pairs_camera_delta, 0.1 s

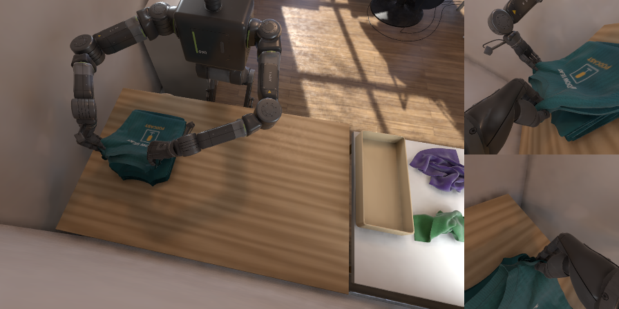R -551 -27 998, 30 48 83, -95 25 20, 0, tips 16 40 125, 21 53 126, 1 51 126, -13 47 121, -28 49 109. L -307 10 983, -32 46 83, 93 32 19, 2, tips 16 -34 125, 21 -52 126, 1 -50 127, -12 -48 122, -27 -49 110. Base. Camera 1070, -1 -40 -92

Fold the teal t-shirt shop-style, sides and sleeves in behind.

R: position x=-1 y=+16 z=+15 rotation rx=+1.8 ry=+0.2 rz=+0.2 thumb thumb_x=+4 thumb_y=+39 thumb_z=-21 index index_x=-3 index_y=-25 index_z=-12 middle middle_x=+3 middle_y=-11 middle_z=-6 ring ring_x=+0 ring_y=+0 ring_z=+0 little little_x=+0 little_y=+1 little_z=+0 | L: position x=-2 y=+15 z=+15 rotation rx=+1.6 ry=+0.3 rz=-0.2 grip=-2 thumb thumb_x=+4 thumb_y=-41 thumb_z=-20 index index_x=-2 index_y=+24 index_z=-11 middle middle_x=+4 middle_y=+12 middle_z=-7 ring ring_x=+0 ring_y=+1 ring_z=+0 little little_x=+0 little_y=+0 little_z=+0 | base forward=+0 left=+0 turn_left=+0.0
